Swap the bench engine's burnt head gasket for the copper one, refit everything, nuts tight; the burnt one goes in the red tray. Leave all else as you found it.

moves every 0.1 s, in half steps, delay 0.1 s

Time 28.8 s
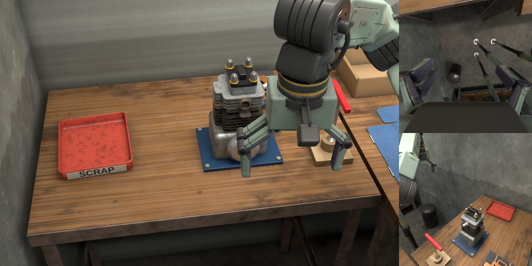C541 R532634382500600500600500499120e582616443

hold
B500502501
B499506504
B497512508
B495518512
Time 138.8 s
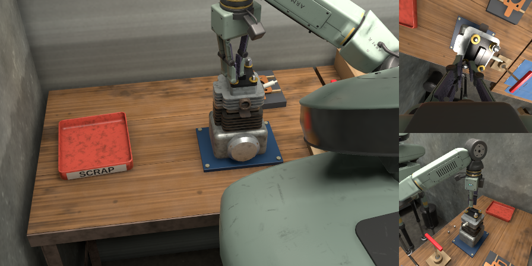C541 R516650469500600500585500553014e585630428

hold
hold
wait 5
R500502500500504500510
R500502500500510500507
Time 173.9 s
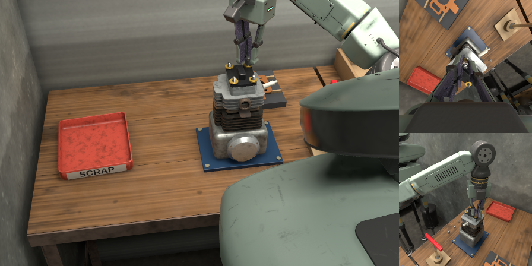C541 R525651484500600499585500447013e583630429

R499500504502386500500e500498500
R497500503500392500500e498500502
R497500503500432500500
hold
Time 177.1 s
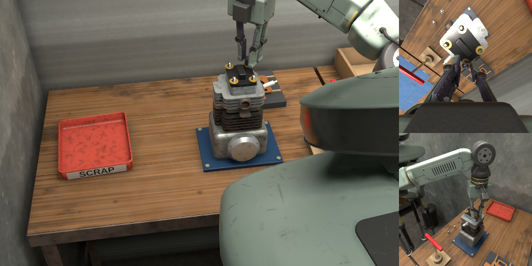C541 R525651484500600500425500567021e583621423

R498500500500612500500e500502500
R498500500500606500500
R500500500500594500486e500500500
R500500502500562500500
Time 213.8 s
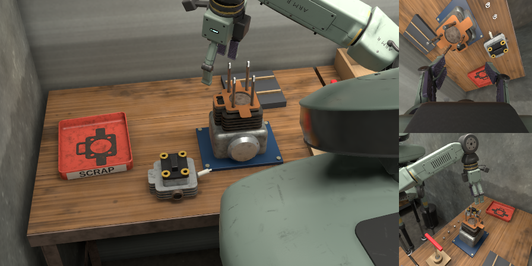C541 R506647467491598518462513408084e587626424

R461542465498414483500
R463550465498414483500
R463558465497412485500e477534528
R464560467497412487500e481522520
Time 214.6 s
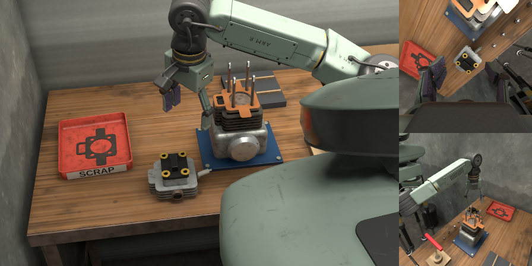C541 R491668453497600507580507440084e577637435

R470554471493412494500e477512513
R475552476495422495500e479518514
R481546483497446497500e485524513
R490534490496468499500e492524510
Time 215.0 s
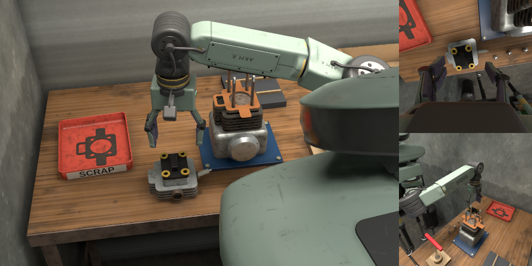C541 R485679447500600501600500499084e572641438

Re497514505
R500502500
hold
hold
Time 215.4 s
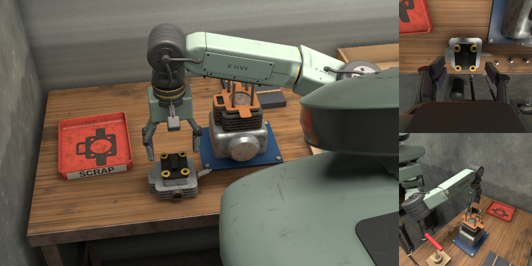C541 R483684446500600499599500513084e571644440

R500522500502500500497
R500542500
R500552500
R502548500
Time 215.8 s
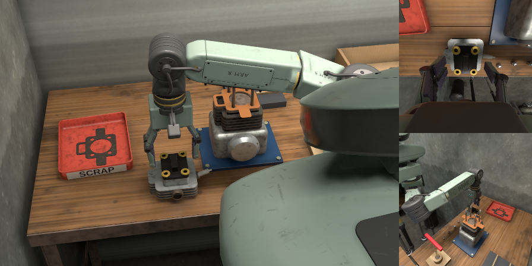C541 R483689446500600500599500513081e572646440

R500542500
R500530500
R500516500
hold
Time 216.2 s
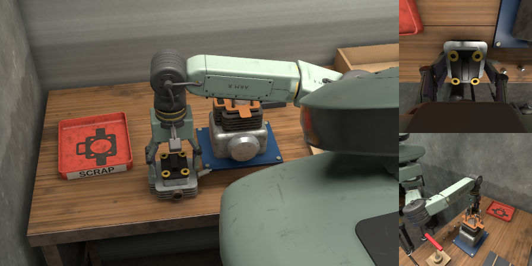C541 R483697446500600500599500513081e573650441

hold
R500498500500500500468
hold
hold
hold
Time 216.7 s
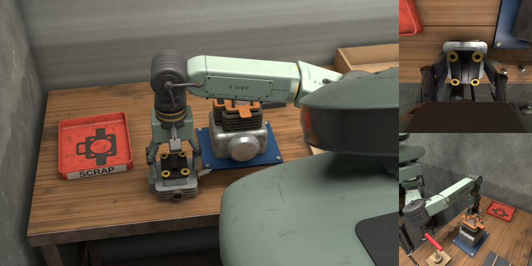C541 R483697446500600500599500513076e573651441

hold
hold
hold
hold
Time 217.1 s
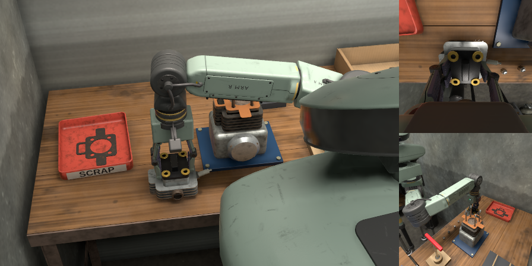C541 R483697446500600500599500513058e573651441

hold
hold
R500488500
R500472500
R500454500
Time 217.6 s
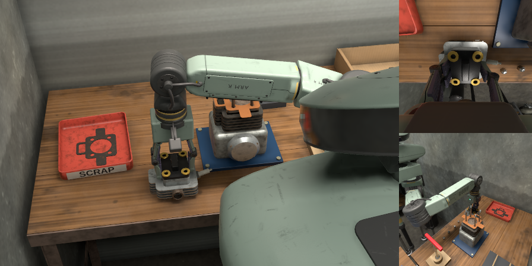C541 R483696446500600500599500513058e573650441

R500442498
R500420500
R498406500
R500400500
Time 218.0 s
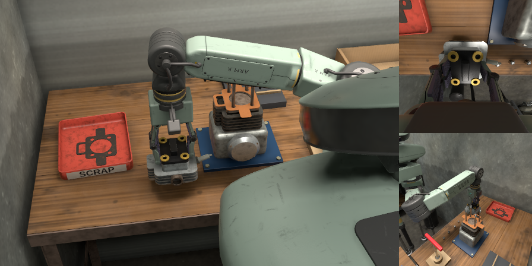C541 R483683446500600500599500513058e572645440

R500404498
R500406500
R500406500
R502404500
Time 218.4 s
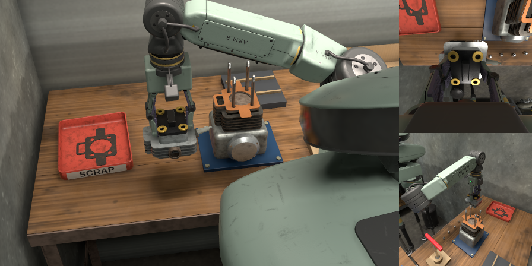C541 R483663446500600500599500513058e568635437

R503406503
R514408511
R526416520e505450470
R546434535500502500500e523448462
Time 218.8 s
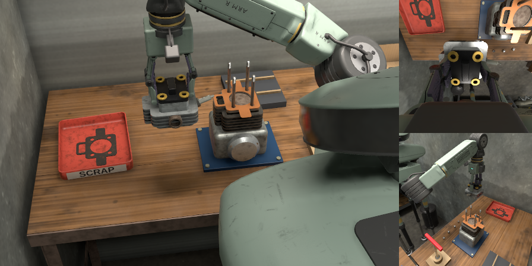C541 R485644448500600500599500513058e564627434

R559452548e533460462
R567474556e540476470
R569488556e538488478
R569494556e537496482
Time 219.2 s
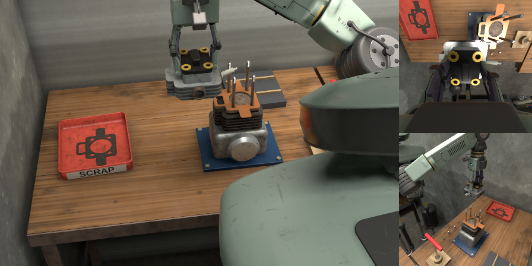C541 R498636458500600500599500512058e570618427

R569494556e530498484
R571494559e528498486
R571494557e523498487
R557496546e517498489
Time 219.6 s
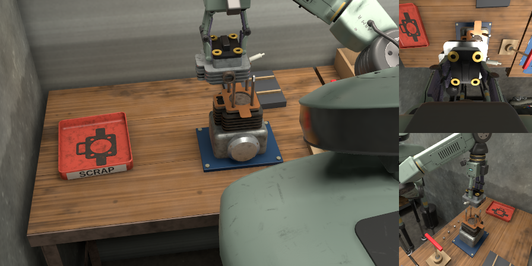C541 R513636471500600500599500513058e577618424

R544494534e510498492
R523494517e503496495
Re501498496
hold
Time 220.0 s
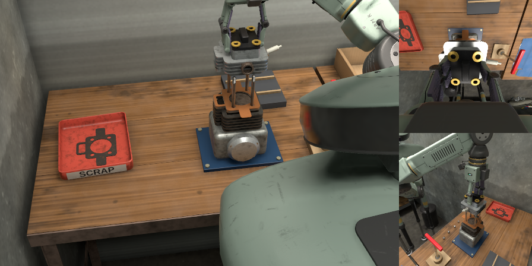C541 R521637477500600500599500513058e580618423

hold
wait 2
R498492498
hold
hold
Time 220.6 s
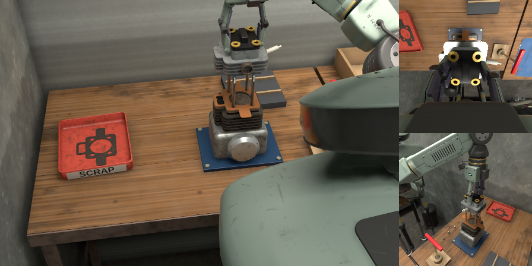C541 R521637477500600500599500512058e580617423

hold
R500498500
R500502500
R500504500
R500504498500498500500
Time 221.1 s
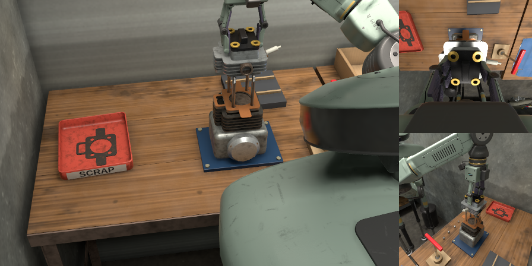C541 R520637477500600500599500512058e580618423

R500506498
R500508498
R500510500
R500514500
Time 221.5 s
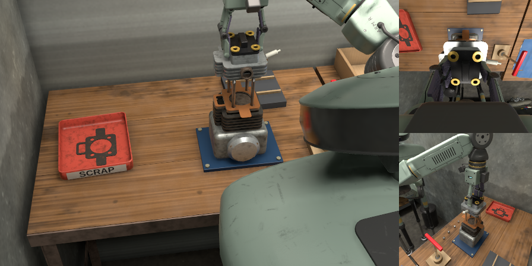C541 R520640477500600500599500513058e581619423

R500524498
R500532498
R500538498
R500536498
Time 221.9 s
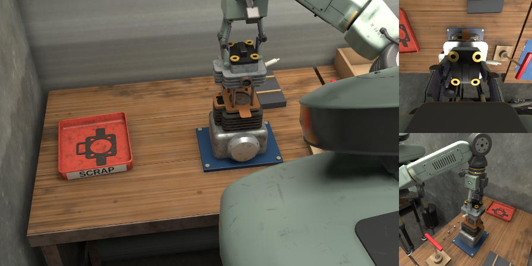C541 R520646477500600500599500513058e584622424

R500526498
R500518500
R500512500e507502495
R500512498
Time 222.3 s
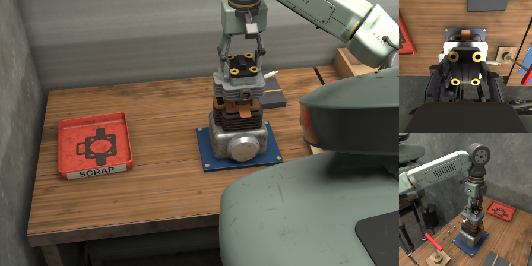C541 R520654477500600500599500513058e586625424

R500510498
R500510498
R500512500
R500510498
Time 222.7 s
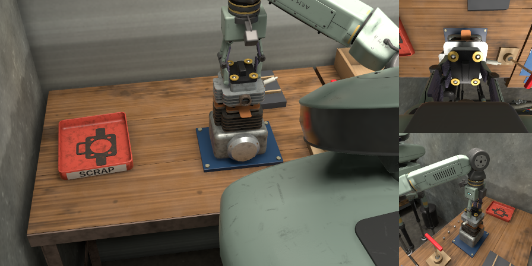C541 R520657477500600500599500513058e588626424

R500504498
hold
R500496500500500500500
hold
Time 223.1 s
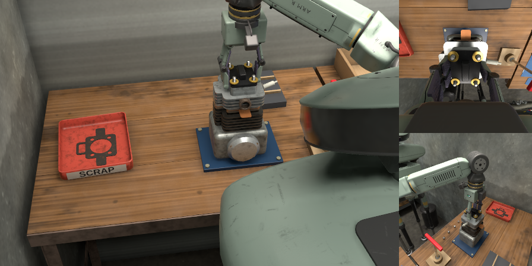C541 R520659477500600500599500513058e589627424

R500502500500500500518
hold
hold
hold
R500500500
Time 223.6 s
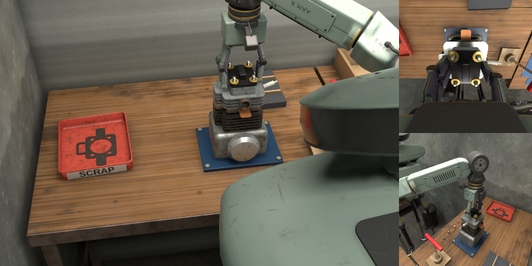C541 R520660477500600500599500513070e589627424

hold
R500496500
R500480500
R500462500
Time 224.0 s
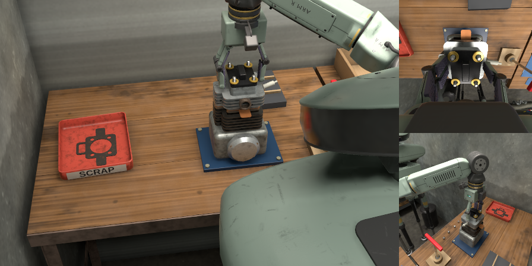C541 R520659477500600500599500513076e589627424

R498452500
R503450497500502500460
R516454485500508500500
R533462471500516500500
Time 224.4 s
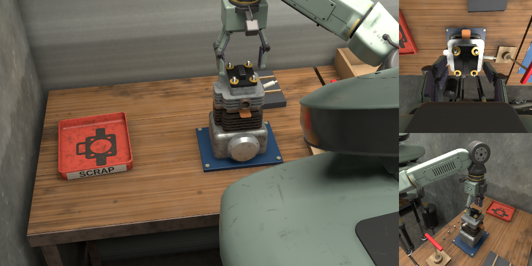C541 R520650476500600500599500513076e586623424

R554470451500526500500
R570480436500536500500e566480433
R567506437500548500500e569486427
R557538445498556500500e567512445
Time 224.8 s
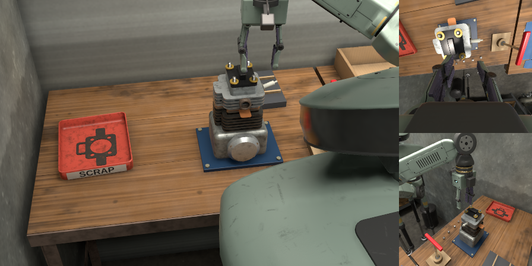C541 R531644467500600501600500495046e595619414

R542570458498548500500e564542471
R536594469498538500500e559550476
R528602474498536500500e550540470
R526602475498540502500e545530465
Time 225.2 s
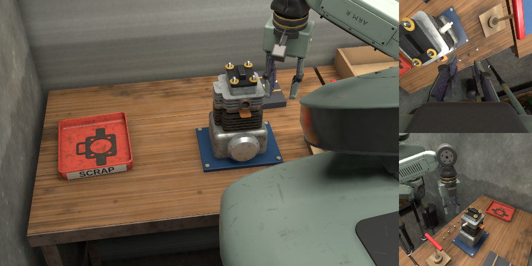C541 R541657458500600501592500461036e609625405

R526602475500542502500
R528602476500542500500
R528602474498542500500
R526596475500540500500e535558481
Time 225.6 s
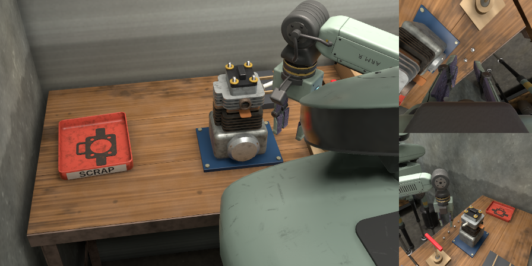C541 R547679452500600501576500435036e618632397

R518580482500530500500e530562492
R510556492500516502500e517538496
R503528497e507514497
R500508498500502500500
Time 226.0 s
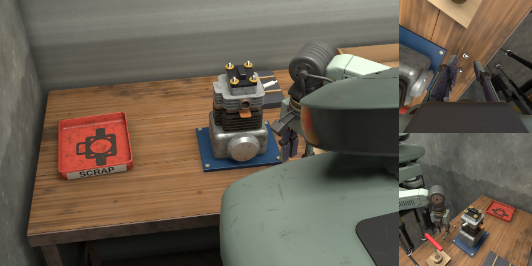C541 R551696449500600500560500420036e623642394

hold
hold
R500500500
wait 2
R502502502
hold
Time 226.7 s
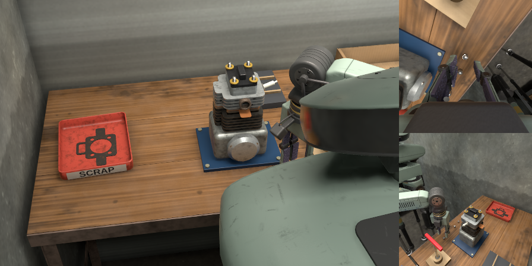C541 R551697448500600500559500419036e624642394

hold
hold
R500516500500500500492
R500532500
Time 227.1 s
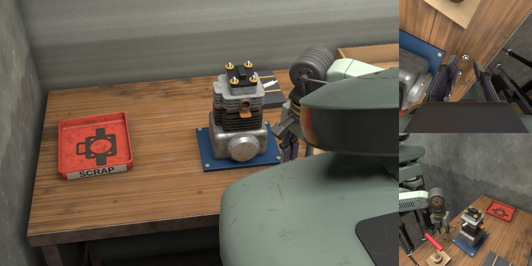C541 R551698449500600500559500419036e624642394

R500538500
R500534500
R500526500
R500520500
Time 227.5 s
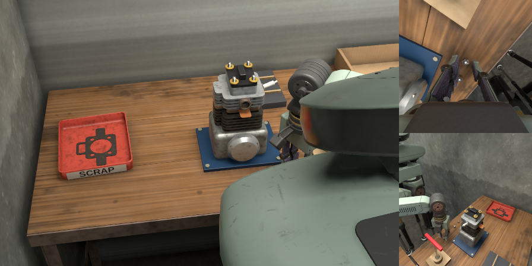C541 R551705449500600500559500419028e624646395

R500512500
hold
hold
R500498500500500500479
hold
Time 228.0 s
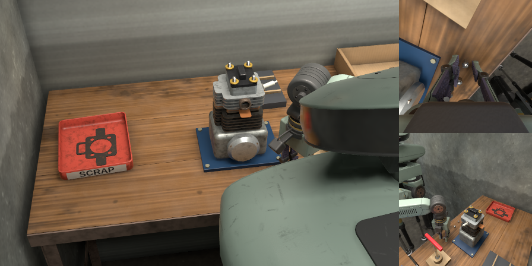C541 R551707449500600500559500419028e625647395

hold
hold
hold
hold
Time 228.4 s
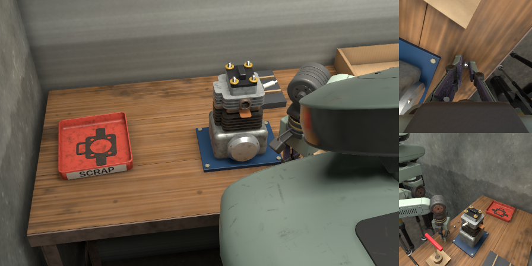C541 R551707449500600500559500419014e625647395

hold
hold
R500482500
R498460502500498500500
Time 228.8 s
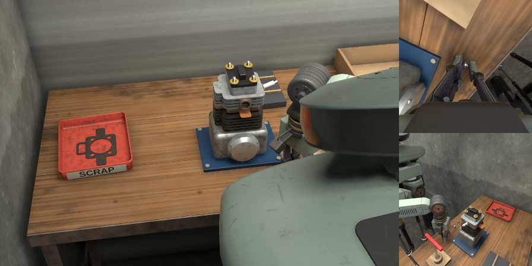C541 R551707449500600500559500419013e625647395

R490436506500490500500
R481422510500482500500
R477410513500476500500
R472404514500474500500
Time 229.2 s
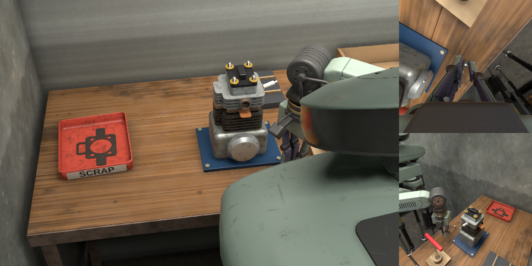C541 R549695450500600500565501424013e622642397

R472400516500474500500
R469398518500472498500
R472400516500474498500
R469398518500474500500e455454527
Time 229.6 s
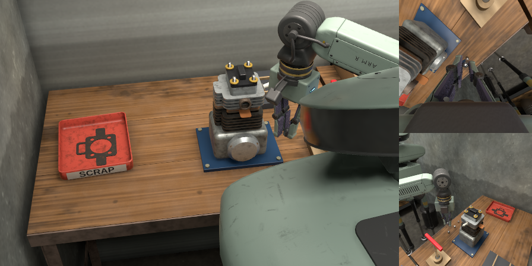C541 R543674453500600501578501438013e616634402

R467404519500474500500
R460410524500472500500
R441426534500470500500
R427444543500468498500
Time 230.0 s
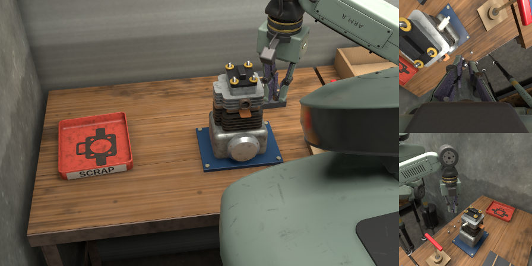C541 R536653457499600500589501454013e605625409

R420472548500470498500
R422492546502474500500
R446514533502482500500
R471524518
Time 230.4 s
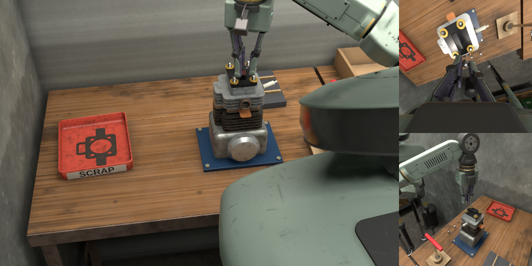C541 R520645466500600499597500475013e588622421

R488518508
R497508503
R500502500500500500500
hold
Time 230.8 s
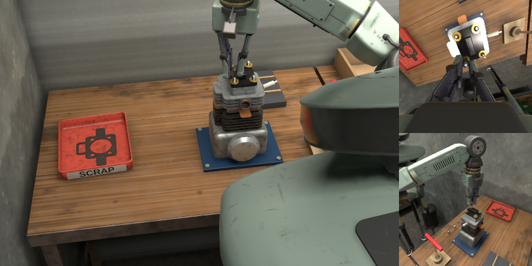C541 R516648468500600500598500478013e586623424

R502500500500496500500
R502506500500486500500
R502510500500474500500
R500510500500466500500
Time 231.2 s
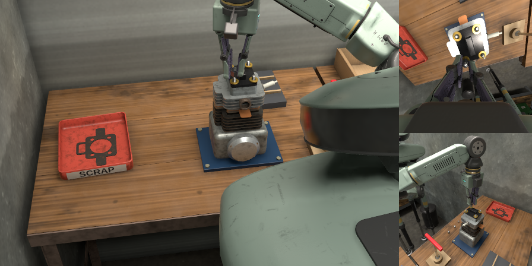C541 R516648468500600500599500483013e586624424

R500510500500462500500
R500508500500460500500e501512506
R500506502500462500500
R500504502500476500500
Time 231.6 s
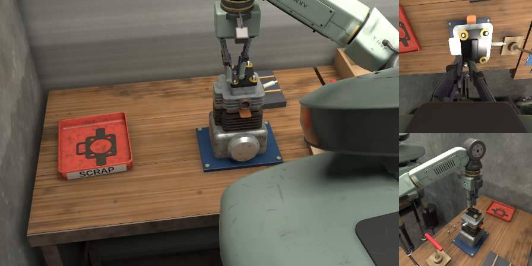C541 R516650468500600500600500510014e587628426

hold
hold
R498504500500532500500
R498504500500568500500
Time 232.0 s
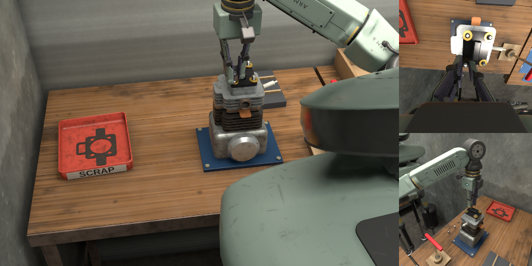C541 R516651469500600500598500520013e586628426

R498504500500594500500
R498504502500608500500
R498504502500614500500e499478485
R498504502500618500500e497488493
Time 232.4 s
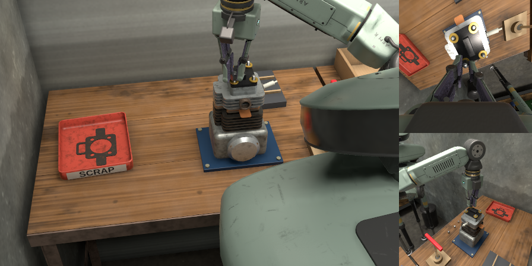C541 R516651469500600500592500461013e587623423

R498502502500614502500e498498500
R500502502500614502500e499504504
R500502502500616500500e500500500
R500502502500614500500e500502502
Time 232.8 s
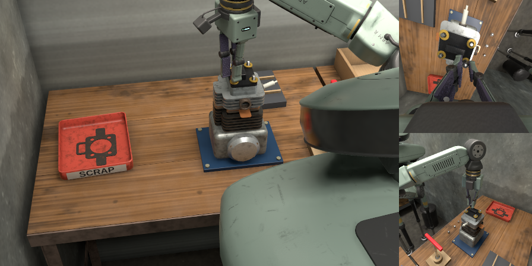C541 R516651469500600500531500405013e586622422

R500502502500614500500e500500500
R502502502500614500500e500500500
R502502502500614500500e502502500
R502502502500614500500e500498498
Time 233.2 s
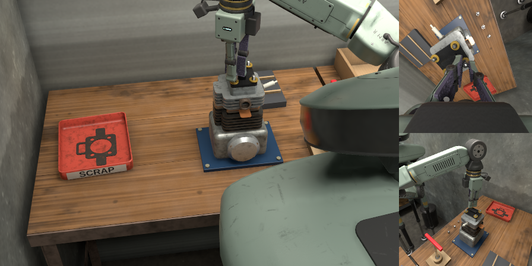C541 R516651469500600500451500413013e586622422

R502502502500612500500e503498497
R502502500500614500500e503496495
R502502500500616500500e502502498
R502502500500614500500e502500498
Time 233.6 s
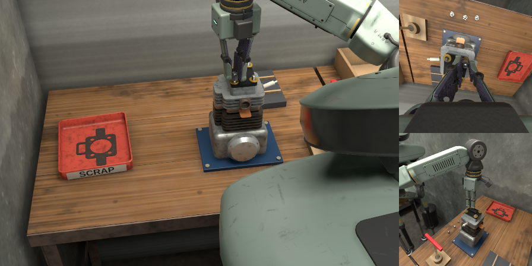C541 R516651469500600500403500478013e586621422

R502502500500614500500e502502498
R502502498500614500500e504502499
R502502498500616500500e502500498
R502502498500614500500e502502500
